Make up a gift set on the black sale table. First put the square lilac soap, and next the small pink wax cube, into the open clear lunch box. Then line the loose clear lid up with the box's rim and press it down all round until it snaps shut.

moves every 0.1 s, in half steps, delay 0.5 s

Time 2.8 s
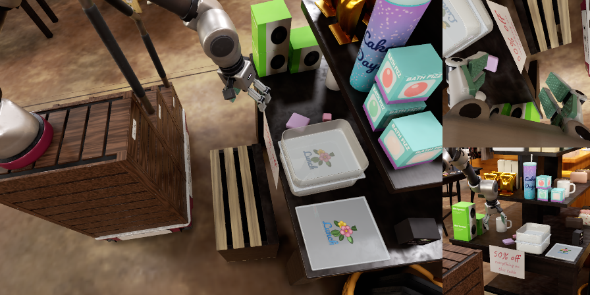C559 R505653383524597504415519550096

R561530526450436495500
R564534525448438495500
R564540517450440495500
R563546506452446494500
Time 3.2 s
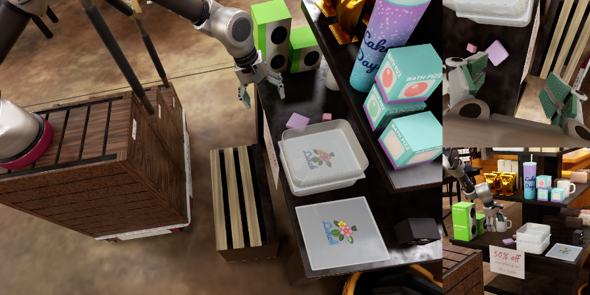C559 R516659388531594486405530491096

R554546491460460494500
R542544480472476495500
R526528480485488496500
R509512488
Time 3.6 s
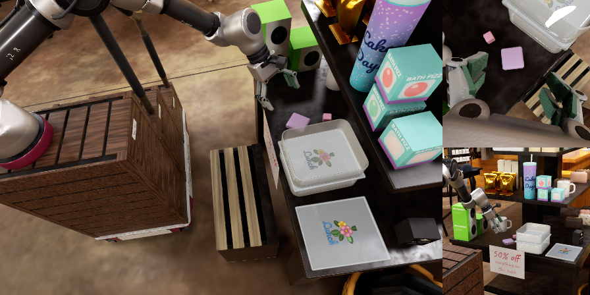C559 R530667394543585470423517438096

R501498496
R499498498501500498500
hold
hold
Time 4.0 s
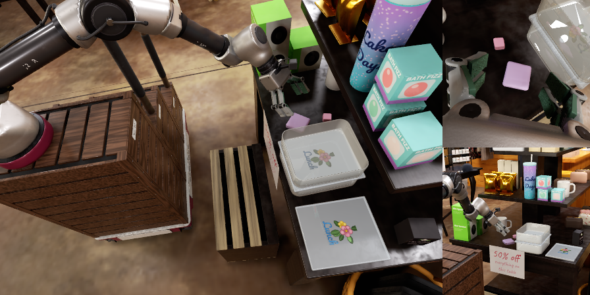C559 R541677392554575462442500418096

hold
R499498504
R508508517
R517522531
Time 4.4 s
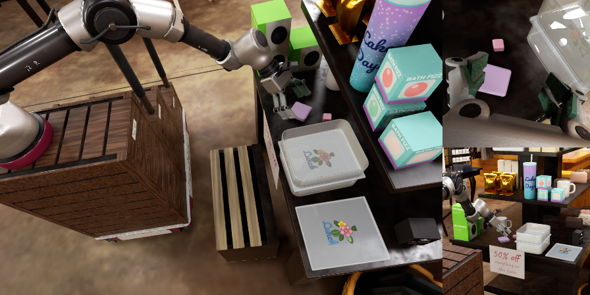C559 R542678392555574462443500418096

R521530539
R521528539
R518528527
R515530514
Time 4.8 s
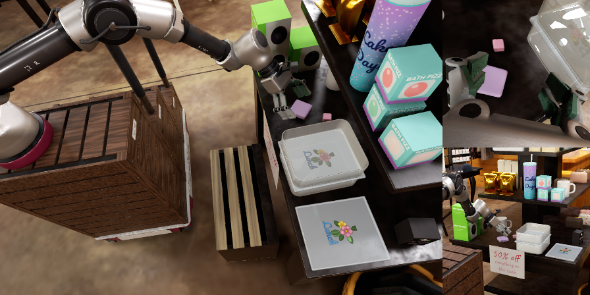C559 R542678392555574462443500418096

R514530502
R511526497
R505514497
hold
